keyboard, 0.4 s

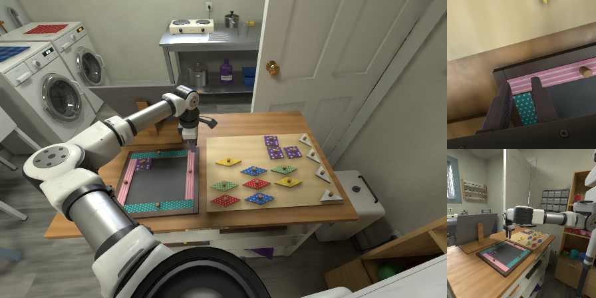R -120 549 517, -1 100 0, 4 0 -100, 26. Base. Camera 1431, 0 74 68, 100 0 0

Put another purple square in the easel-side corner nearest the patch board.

> d97 w23 e1
